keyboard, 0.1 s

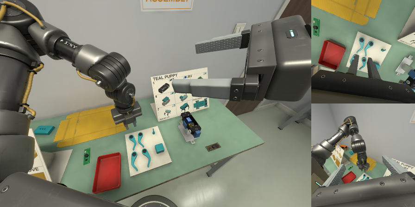R 66 80 189, -80 31 51, 47 -20 86, 110. L -116 424 304, -1 100 6, 90 -2 44, 25. Base. Camera 606, 0 68 73, 100 0 0

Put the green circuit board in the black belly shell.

B -17 0 3.3
